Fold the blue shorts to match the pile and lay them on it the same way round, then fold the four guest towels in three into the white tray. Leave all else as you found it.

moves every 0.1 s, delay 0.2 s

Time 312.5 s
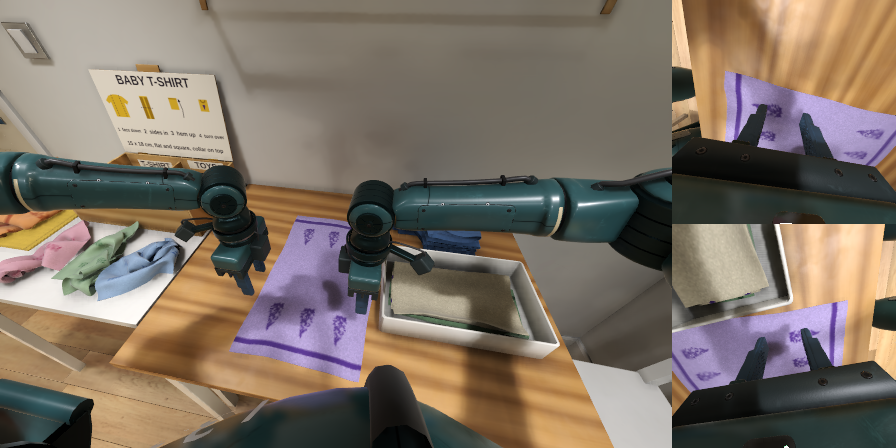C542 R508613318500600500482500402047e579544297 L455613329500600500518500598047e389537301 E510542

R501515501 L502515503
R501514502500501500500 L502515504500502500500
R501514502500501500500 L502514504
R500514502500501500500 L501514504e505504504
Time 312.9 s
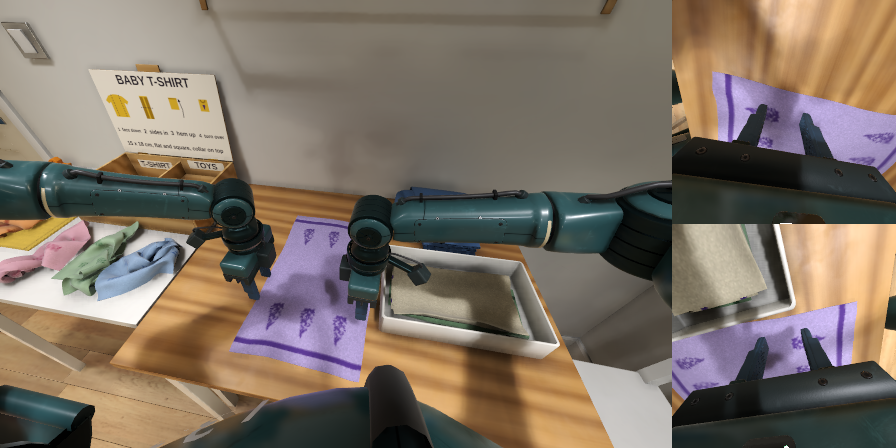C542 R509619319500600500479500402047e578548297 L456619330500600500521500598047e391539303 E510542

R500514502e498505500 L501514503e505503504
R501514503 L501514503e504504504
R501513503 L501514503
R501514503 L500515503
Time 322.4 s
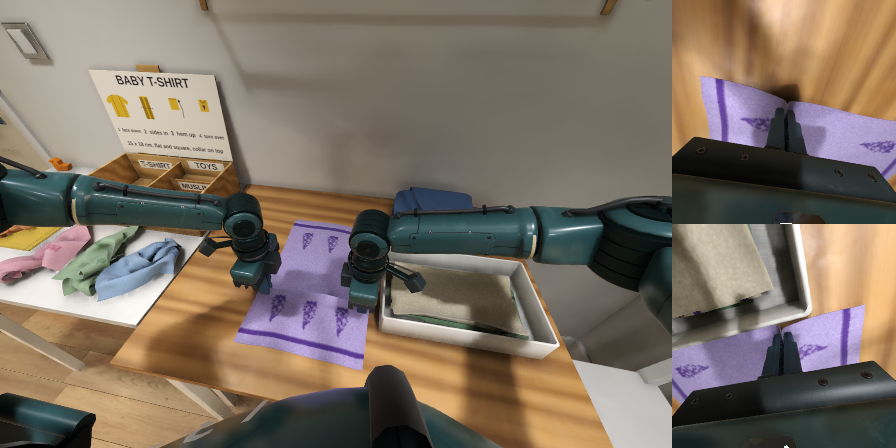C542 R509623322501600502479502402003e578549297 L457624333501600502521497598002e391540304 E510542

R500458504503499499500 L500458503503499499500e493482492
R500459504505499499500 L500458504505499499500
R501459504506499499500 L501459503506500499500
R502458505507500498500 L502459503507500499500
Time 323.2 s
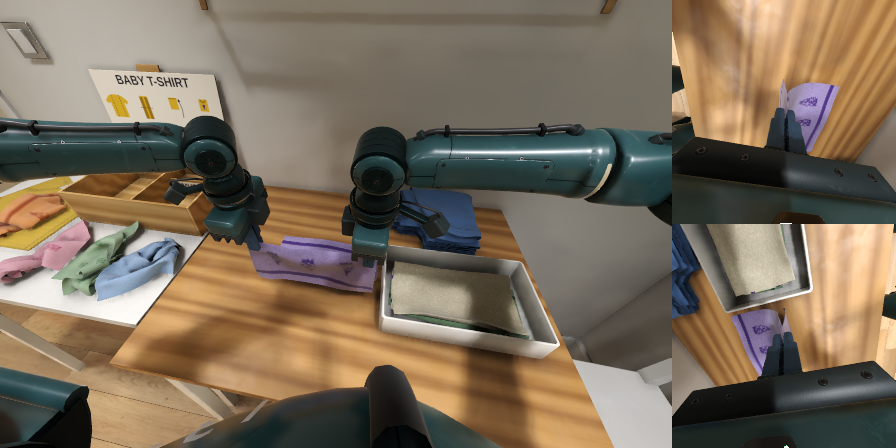C542 R510588325504598518480518404003e581528295 L458589336503598517519483597002e386527297 E510542

R503460502507499499500e502475492 L503460502507500499500
R504462502507500498500e502479492 L504463501507499499500
R506463502507500498500e503479491 L505463501507499499500
R508464500507499498500e506481490 L507464499507499499500
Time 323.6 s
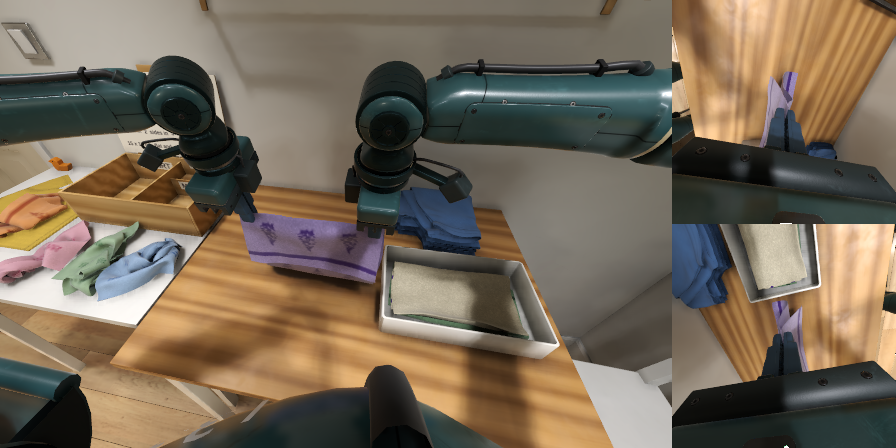C542 R512571327505596528482528406003e582518292 L458571337505596527518472594002e385521294 E510542

R510464499507499499500 L510464498507499499500
R512466498507500499500 L511467497507500499500
R513467498507500499500 L513467497507500498500
R514468497507499498500 L514468496507499498500
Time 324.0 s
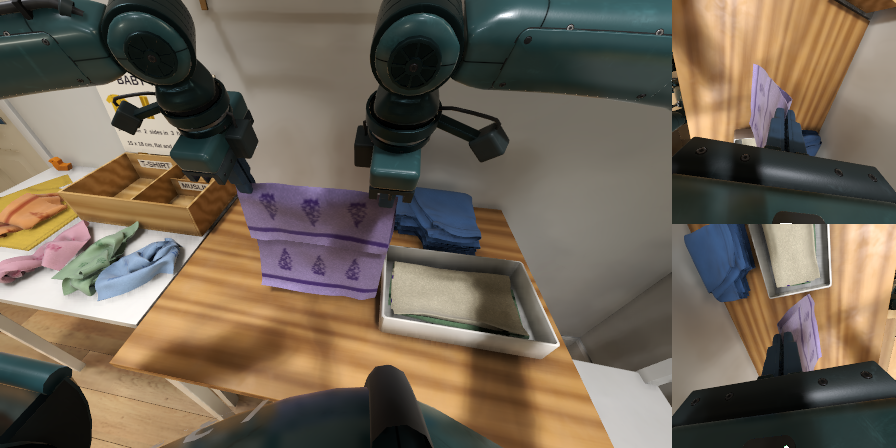C542 R515555326506593537483538409003e585510288 L462556336506593537517463591002e387515293 E510542

R514470496506499498500 L514470495507499499500
R509481497504500499500 L509481497
L503493499502500500500
R500500501
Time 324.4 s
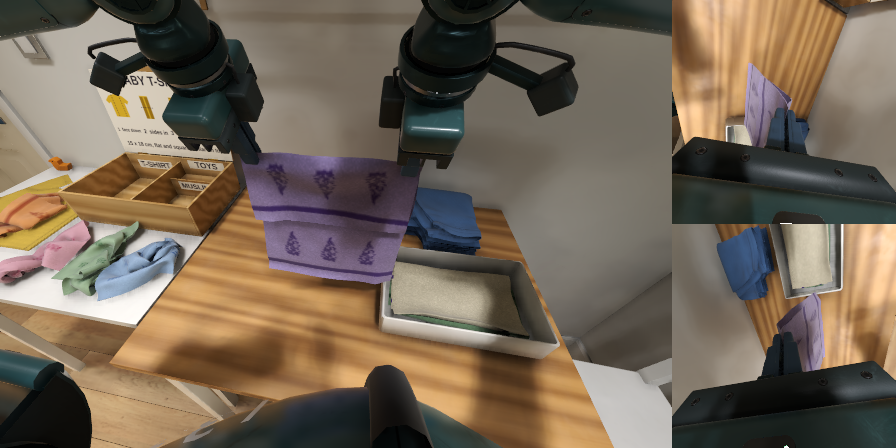C542 R521543325508589546485546413003e589506283 L467543334508589546515454587002e391510294 E510542

hold
hold
hold
hold
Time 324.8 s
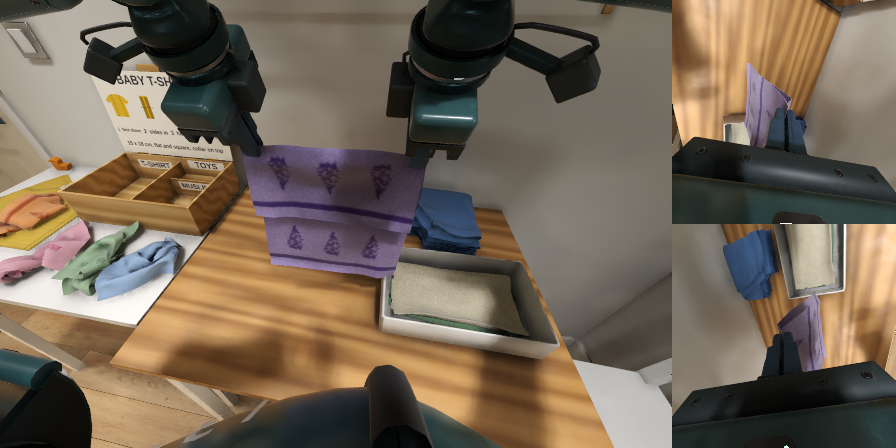C542 R521542325508588546485547413003e589506283 L468543334508588546515453587002e391510294 E510542

hold
hold
hold
hold
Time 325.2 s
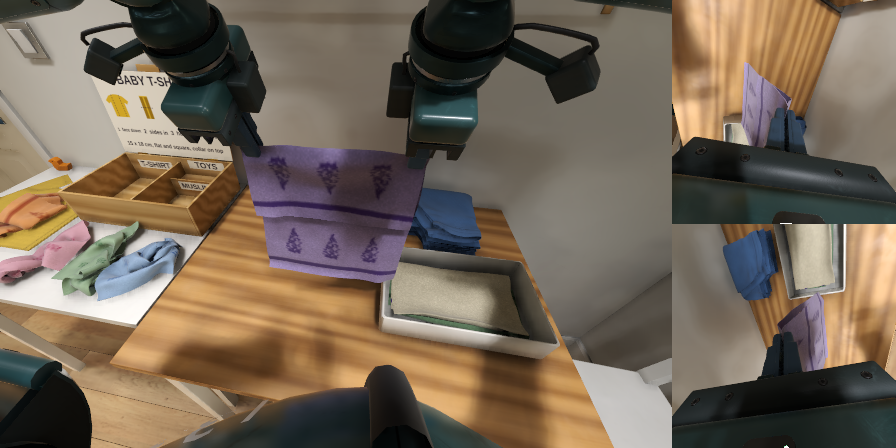C542 R521542325508588546485547413003e589506283 L468543334508588546515453587002e391510294 E510542

hold
hold
hold
hold
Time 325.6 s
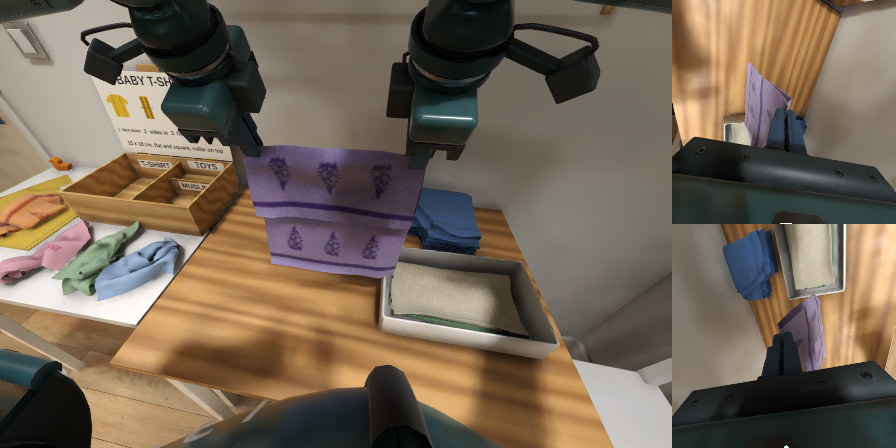C542 R521542325508588546485547413003e589506283 L468543334508588546515453587002e391510294 E510542

hold
hold
hold
hold
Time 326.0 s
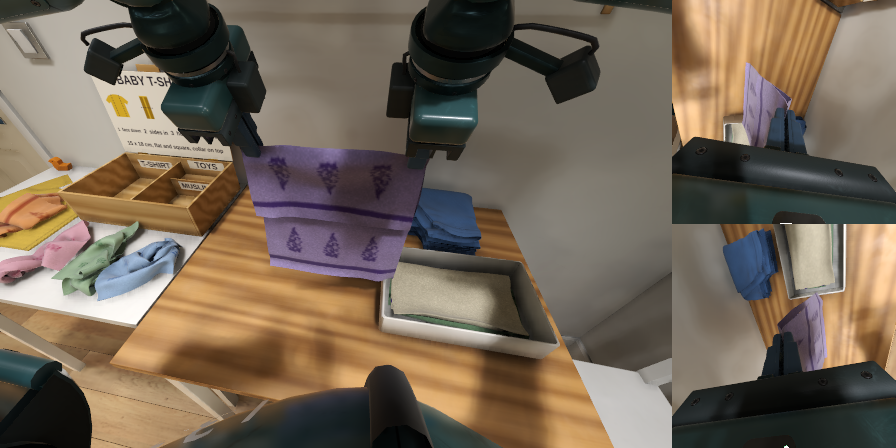C542 R521542325508588546485547413003e589506283 L468543334508588546515453587002e391510294 E510542

hold
hold
hold
hold
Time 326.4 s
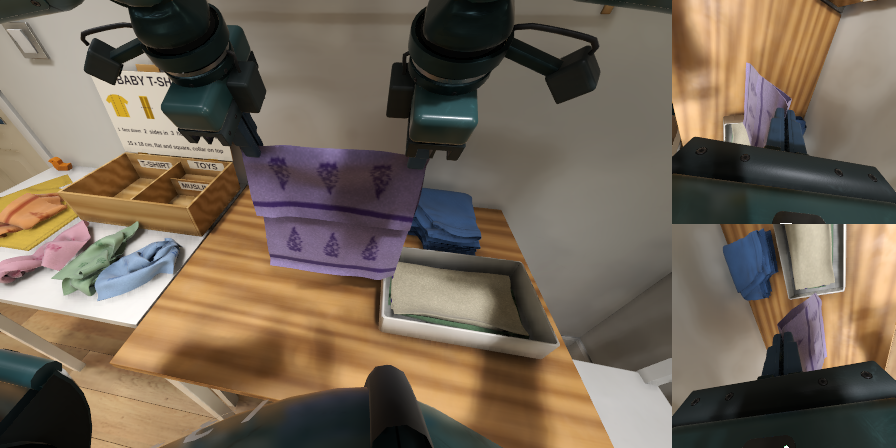C542 R521542325508588546485547413003e589506283 L468543334508588546515453587002e391510294 E510542

R517498496501500500500 L518498496e512490506
R535497491 L535497492501500499500e527481512
R545496489501500500500 L545496489e535479514
R543497489501500500500 L542497489502500500500e536482513
R539498490501500499500 L539498490e536484512
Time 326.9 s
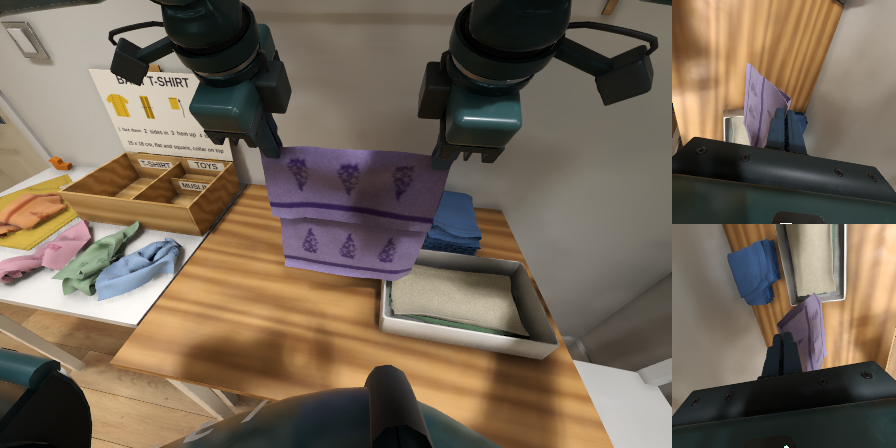C542 R533541322508588547485548414003e599508277 L479542331508588547515452587002e400504298 E510542

R539498490501500499500 L539498490e537485510
R539499490 L539499490501500499500e536487508
R539500490501500500500 L539499490e537489506
R539501490 L539500490e539490505
